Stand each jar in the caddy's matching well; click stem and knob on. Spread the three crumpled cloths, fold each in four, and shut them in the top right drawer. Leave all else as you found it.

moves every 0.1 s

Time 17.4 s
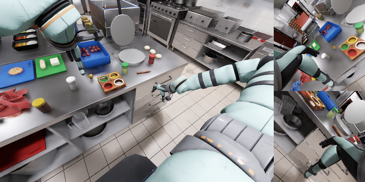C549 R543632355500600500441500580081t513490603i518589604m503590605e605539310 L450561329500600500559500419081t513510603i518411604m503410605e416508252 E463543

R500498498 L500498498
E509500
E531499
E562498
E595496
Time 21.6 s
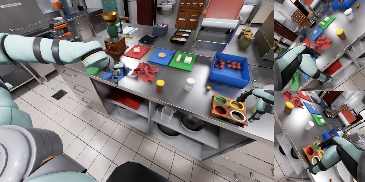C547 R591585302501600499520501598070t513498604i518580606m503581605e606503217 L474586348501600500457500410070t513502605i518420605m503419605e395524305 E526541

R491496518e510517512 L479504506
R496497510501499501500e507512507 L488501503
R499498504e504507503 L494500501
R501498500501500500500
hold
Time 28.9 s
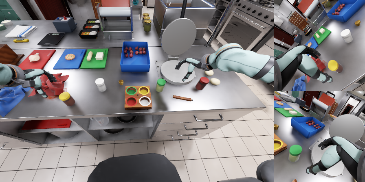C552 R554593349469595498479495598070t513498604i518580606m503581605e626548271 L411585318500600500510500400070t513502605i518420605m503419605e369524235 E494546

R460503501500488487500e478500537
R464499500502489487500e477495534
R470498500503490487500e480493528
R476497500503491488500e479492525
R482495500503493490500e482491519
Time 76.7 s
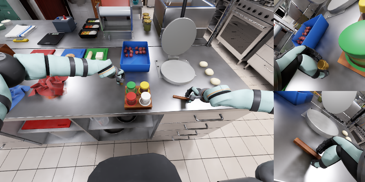C553 R572624331482598504522500598030t513518605i518560606m504561606e628548265 L476622360500600500467500405037t513486604i517436606m503436605e415545298 E494546

Rt500505500i500494500m500494500 Lt500496500i500506500m500505500
Rt500505500i500494500m500494500 Lt500496500i500506500m500506500
Rt500505500i500493500m500494500 Lt500496500i500507500m500506500
Rt500505500i500494500m500494500 Lt500496500i500507500m500506500
Rt500505500i500493500m500494500 Lt500496500i500507500m500506500
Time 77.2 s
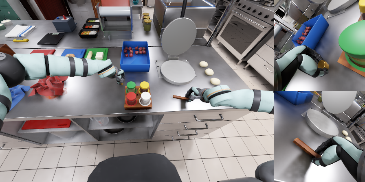C553 R572624331482598504522500598016t513524605i518552606m504552606e628548265 L476622360500600500467500405025t513482605i517444606m503444606e415545298 E494546

Rt500501500i500498500m500494500 Lt500493499i500507498m500503499
Rt501510497i500492497m500497498 L499499499t502475492i500516494m500507497
Rt503528489i499482492m500493496 Lt505460481i499525488m501512494
Rt505541477i498473485m501488493 Lt506456477i499528486m501514493
Rt506543473i498471483m501486492 Lt506459478i498528486m501515493
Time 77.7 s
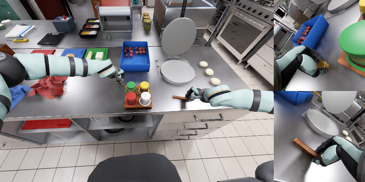C553 R572624331482598503522501598012t513525605i518549606m504550605e628548265 L476622360500600500467500405021t513479604i518446605m504446605e415545298 E494546

Rt506543473m500485492 Lt504465485i498524490m500513495
Rt507542474i498470483 Lt504468487i499522491m500512495
Ri498470482
Lt504467486
hold
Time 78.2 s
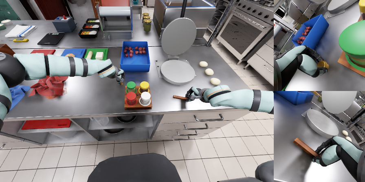C553 R572624331482598503522501598011t512526604i517549606m500550605e628548265 L476622360500600500467500405021t513479604i518446606m502446605e415545298 E494546

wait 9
Rt506542474m504484492
hold
hold
R499495499m496485493 L499496499
R499489499 L499492499
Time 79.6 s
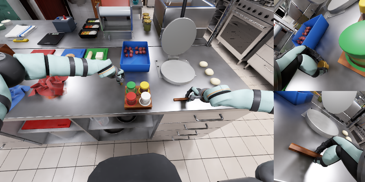C553 R572624331482598503522501598010t507527604i518547605m507551606e628548265 L476621360500600500467500405021t513479604i518446606m502446605e414545298 E494546

R499481499t513541474i498472483m497483490 L499486499
R499474499500500499500 L499480498
R497468499501499498500t515541474m503481489 L497476497500501500500
R494466499502498497500 L494474497500502500500
R488470498504495494500 L488477497500504500500
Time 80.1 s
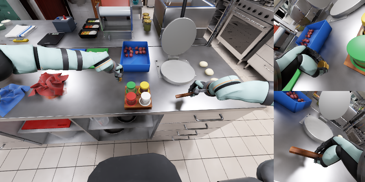C553 R571610331485599505520499598010t507527604i518548605m501551606e628540263 L475611360500600500466500406021t513479604i518446606m502446605e412538296 E494546

R482476499505493490500 L482481496500506500500t505464483i498525488m502514494
R478482499506491489500 L477487495500508500500t505460480i498528486m502515493
R478484499507491489500t515542474m503482490 L475490495500509499500t506457476i498530484m501517492
R479485499507491489500 L474492494500509499500
R479485498507491488500 L475492494500508500500m501517492
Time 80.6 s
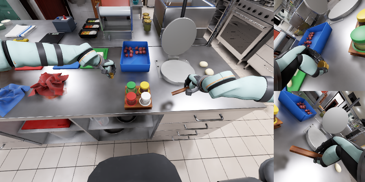C553 R562600331503599515503485599010t509526604i518548605m502550606e626543270 L463605358500600500453500412020t513479604i518447606m501446605e401534290 E494546

R479485498507491488500 L477493494500507500500
R479486498507491489500 L481494495500507500500
R478486498507491489500t512543473m503485491 L486496496500505500500
R477486499507490488500e486531521 L491497498500503500500
R477486499507490488500i499470482m503488493e482573515 L496497498
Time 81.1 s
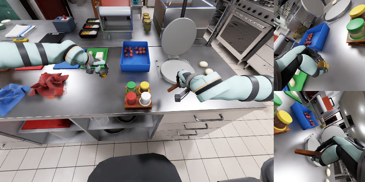C553 R550593332521593530481474595000t518539601i517544604m503538599e619551282 L454603356500600500443501417020t513479604i518447606m503446605e395534285 E494546

R480487498507491489500t502530479i498474484m501496499e470600507
R483488498507492489500t500526481i498471483e456601499
R484489498507492489500t494493505i501497501m499507508e448584496
R489494498t495493505i500495500e465546496
R496498498502499497500t497496504e487515498
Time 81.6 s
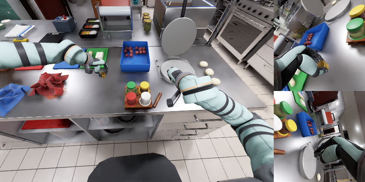C553 R541587332531585543462469587000t514537603i518546606m503540604e600594283 L454602356500600500443500418020t513479604i518447606m503446605e394534285 E494546

Rt500513495i498486494m501497499
Rt503529484i497477488m501490494
R501498499t502521490i499483492m501493496
R500498499t502511495i500489496m500497499
Rt500502498i500495498m499500500
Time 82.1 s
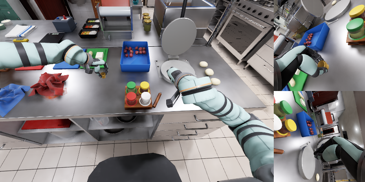C553 R541587332532584544462469587000t512539603i518543606m504539604e599595282 L454602356500600500443500418020t513479604i518447606m503446605e394534285 E494546

Rt500498499i500497499m499502500
Ri501497499m499502500
hold
Ri500498500m500501501
R500499499499499500500t499494501i500505501m500507502
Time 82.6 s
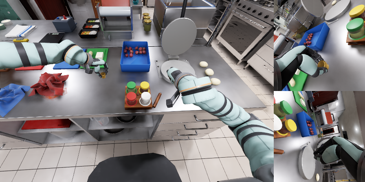C553 R541587332532584544462469587000t513536603i519544606m503541605e599595282 L454602356500600500443500418020t513479604i518447606m503446605e394534285 E494546

R499500499497497501500t499483502i500516502m499516502
R498501500496494502500t500477501i501523501m500520500
R497503501494492502500i500521499m500518499
R497504502492490502500m501511499
R497505502491489502500t500496500i499505498
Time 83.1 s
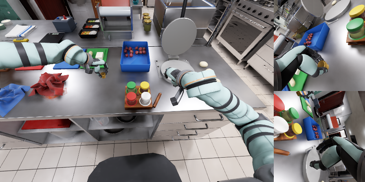C553 R540590333524589538450478584040t512513604i519566606m503564605e603592282 L454602356500600500443500418020t513479604i518447606m503446605e394534285 E494546

R497505502491488502500t500499500
R497505502491488503500
R497505502491488503500t500501500
R496504502492488503500
R496504502492489503500
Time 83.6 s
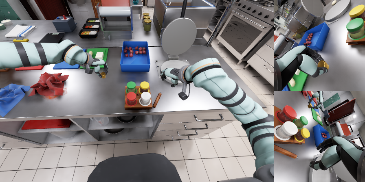C553 R538593334513595527435487575041t512513604i518566606m503565605e607589280 L454602356500600500443500418020t513479604i518447606m503446605e394534285 E494546

R496505502491489502500
R496505503491488502500i500499500
R496505503491488503500
R496505502491488503500
R497506502492489502500
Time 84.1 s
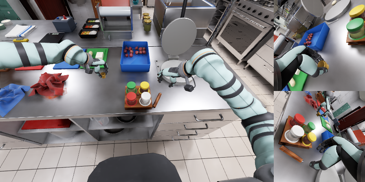C553 R535597335503599511419496558040t512513604i518566606m503565605e607588281 L454602356500600500443500418020t513479604i518447606m503446605e394534285 E494546

R496510502492489502500
R496514502492490502500
R497519501494492502500
R497523500497495501500e490516495
R498524499e490518493
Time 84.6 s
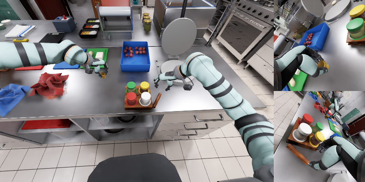C553 R533607336500600500411500546040t512513604i518565606m503565605e603592281 L454603356500600500443500418020t513479604i518447606m503446605e394534285 E494546

R499523499e492516492
R499521499500500500500e494514492
R499518499e494511494
R500512499e496508496 L500498499
R499506499
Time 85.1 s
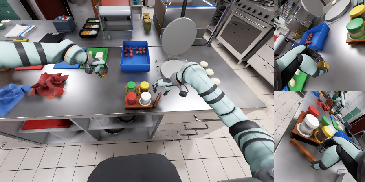C553 R533618336500600500411500546040t512513604i518565606m503565605e600599277 L454602356500600500443500418020t513479604i518447606m503446605e394534285 E494546

R499502499
hold
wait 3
R501498499
hold
R501499498
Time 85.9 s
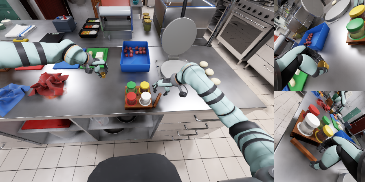C553 R533618336500600500411500546040t512513604i518565606m503565605e600599276 L454602356500600500443500418020t513479604i518447606m503446605e394534285 E494546

hold
R500498499
Ri500499499
R499500498t500501500i500498500
R498502497t501514498i499491498m500496499
R498502497t500503500i500498500m500498500
